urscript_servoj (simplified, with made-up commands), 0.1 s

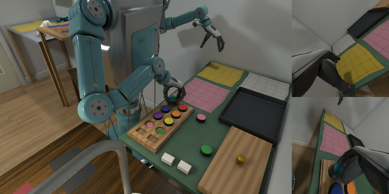R joints 35 35 -72 133 16 -74 36, 311 -32 50, 0 0 -100, 68 73 0, 35, tips 16 20 124, 21 70 125, 4 70 125. L joints -24 40 45 130 58 -78 0, 333 460 144, 0 0 -100, -100 0 0, 96, tips 15 12 123, 21 -106 124, 4 -106 125. Torso joints 291. Base. Camera 554 -647 552, -43 67 -60, 84 54 -1
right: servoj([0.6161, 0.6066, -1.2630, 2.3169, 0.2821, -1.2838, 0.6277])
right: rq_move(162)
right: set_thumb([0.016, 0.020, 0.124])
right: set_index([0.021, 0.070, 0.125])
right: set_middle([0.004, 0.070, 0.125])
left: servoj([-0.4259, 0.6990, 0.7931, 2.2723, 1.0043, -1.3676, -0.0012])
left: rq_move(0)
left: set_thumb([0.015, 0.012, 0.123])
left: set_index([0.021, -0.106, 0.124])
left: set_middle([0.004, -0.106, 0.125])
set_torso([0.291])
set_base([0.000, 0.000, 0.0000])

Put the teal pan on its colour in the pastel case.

right: servoj([0.6078, 0.6096, -1.2667, 2.3043, 0.2733, -1.2642, 0.6247])
right: rq_move(202)
right: set_thumb([0.017, 0.031, 0.122])
right: set_index([0.021, 0.063, 0.123])
right: set_middle([0.005, 0.067, 0.124])
